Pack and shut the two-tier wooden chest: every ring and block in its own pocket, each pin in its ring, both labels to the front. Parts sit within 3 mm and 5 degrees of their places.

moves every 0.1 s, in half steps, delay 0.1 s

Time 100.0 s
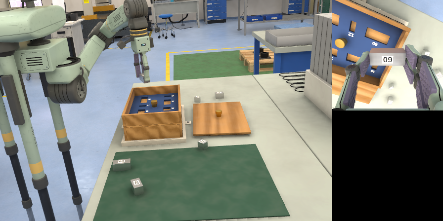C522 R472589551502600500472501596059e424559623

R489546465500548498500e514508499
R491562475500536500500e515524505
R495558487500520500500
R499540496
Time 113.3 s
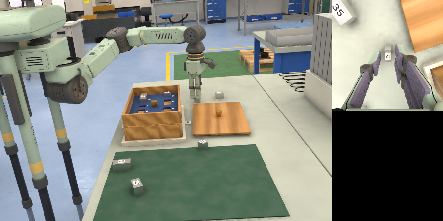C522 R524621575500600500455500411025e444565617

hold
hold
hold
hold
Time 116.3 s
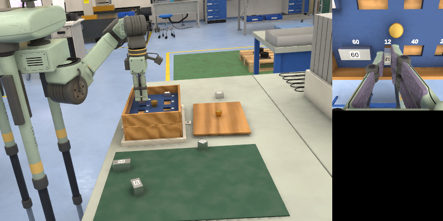C522 R469602529498600500495500400011e443557613

hold
hold
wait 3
R500502500500500498500
R500506500499500496500
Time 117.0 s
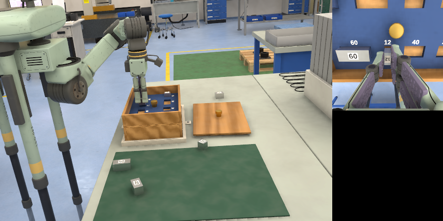C522 R469603529498600500495500400011e443557613

R500508500
R500508500
R500510500
R500512500
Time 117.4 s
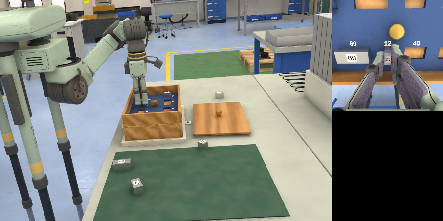C522 R469605529500600500495500400011e443558614

R500508500
hold
hold
R500500500500500500510
R500500500500500500507
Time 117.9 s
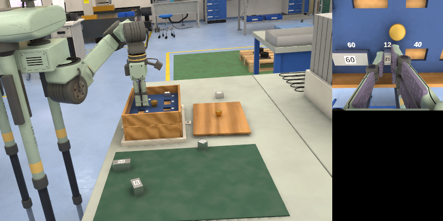C522 R469606529500600499495499400011e443559614

hold
hold
hold
hold
R503474495500502500500
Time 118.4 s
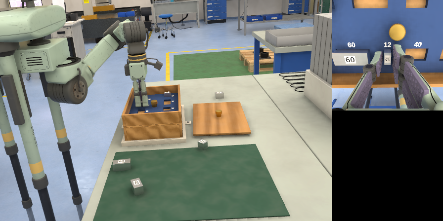C522 R469606529500600499495499400018e443559614

R512448487500504500515
R530444466500512500500
R548454444500522500500
R563474428500528500500
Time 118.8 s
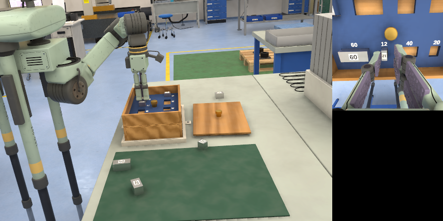C522 R472598525500600499491499400026e446555610

R567490426500530500500
R568496421500532498500
R570498421500532498500
R568500423500530498500
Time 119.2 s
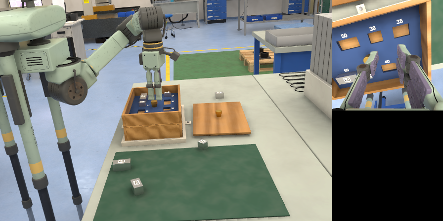C522 R486594510499600500470499405033e461552594

R568498421500530498500
R570498421500530498500
R570500421500532498500
R568506421500532498500
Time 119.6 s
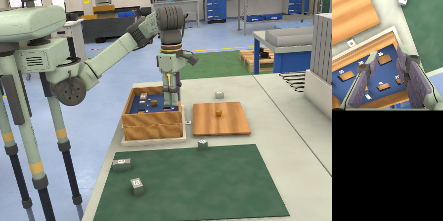C522 R501593493499600500450500414033e473553576

R566516424500530498500
R559540435497526496500
R547564450497520496500
R531580469500512498500
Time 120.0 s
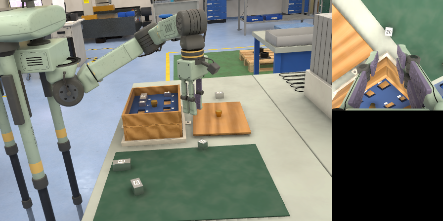C522 R514597477499600500432500427033e481557558

R515582485500506498500e518546496
R505566495
R500542500
R498520500
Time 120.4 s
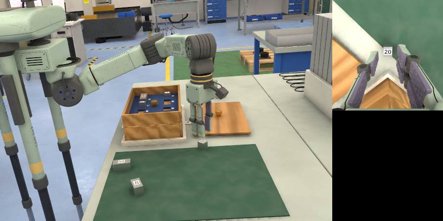C522 R518613473500600500428500431033e485566555

hold
hold
R496516503
R493532505
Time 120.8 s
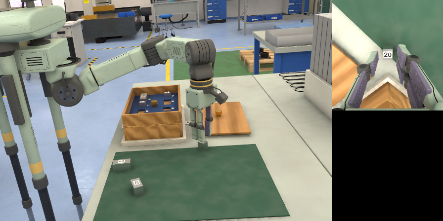C522 R518615473500600500428500431033e485567556

R495536505
R498526502500500500478
R500514502
R502506500
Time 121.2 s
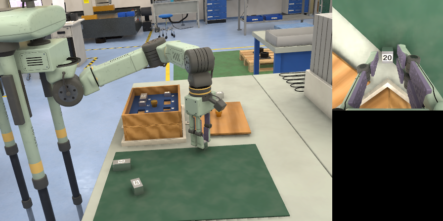C522 R517621474500600500428500431033e486570558

hold
hold
hold
hold
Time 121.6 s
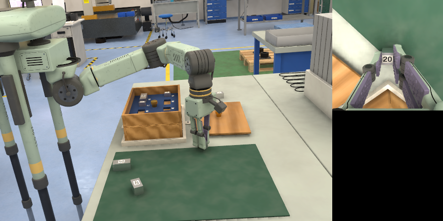C522 R517622474500600500428500431020e486570558

hold
R500470500
R498438500
R491410504500496500500
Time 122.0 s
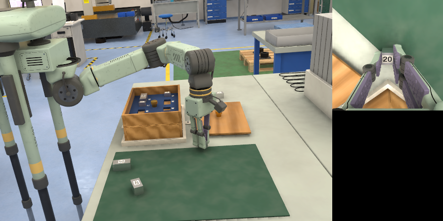C522 R518620474500600500428500431019e486569558

R482400510500492500500
R462404522500482500500
R442420534500474500500
R427444541500468502500
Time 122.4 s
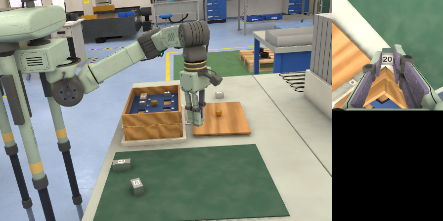C522 R513601476500600500433500426019e482559559

R419466545500464502500
R413478546502462502500e469476557
R413482546502462502500e480500553
R416484547500460502500e480502551
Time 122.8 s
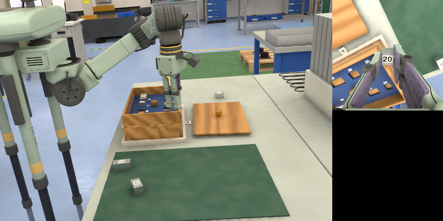C522 R497591485501600500453500412019e475551570

R416486547500460502500
R414496548500462502500e471496551
R419516543500464502500e485518546
R438546535501470504500e490526541
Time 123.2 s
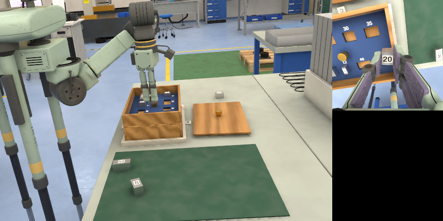C522 R478589495502600500480500402019e469550582

R456568525501480504500e492524534
R478562513500490502500e498520521
R491546504
R498522500
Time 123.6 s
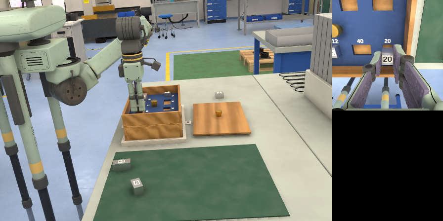C522 R468600501500600501496501400019e467555589

hold
hold
hold
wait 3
R500502500498500500500
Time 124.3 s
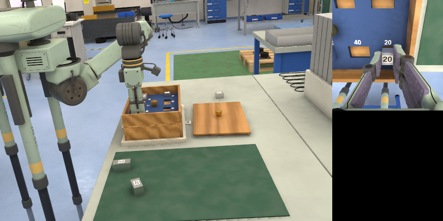C522 R468603501500600500496500400019e468556590

R500506500496500499500
R500506500
R500508500
R500510500
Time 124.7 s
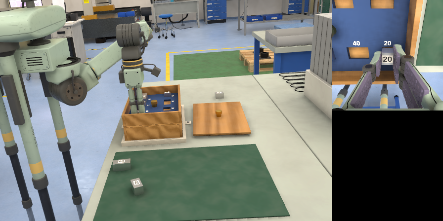C522 R468604501501600499496499400019e467557591

R500512500
R500508500
hold
hold
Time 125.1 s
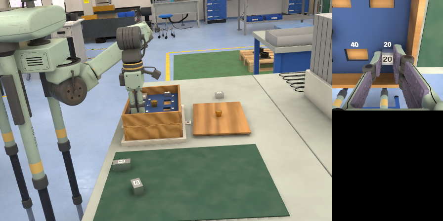C522 R468606501501600499496499400019e468558591

R500500500500500500510
R500500500500500500507
hold
hold
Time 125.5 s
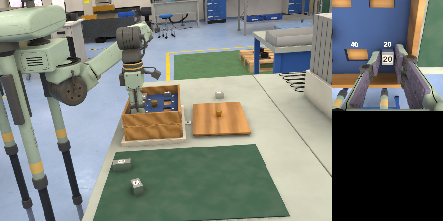C522 R468606501501600499496499400027e468558591

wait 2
R500474500
R499446496
R494434479500498500500
R489438455500498500511e512464449
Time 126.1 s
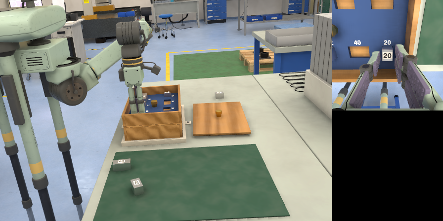C522 R468601500501600499496499400026e467556590

R484468430502496500500e539488421
R480500410502494502500e550500404
R479522402500494502500e555516395
R477524405500494500500e541510400
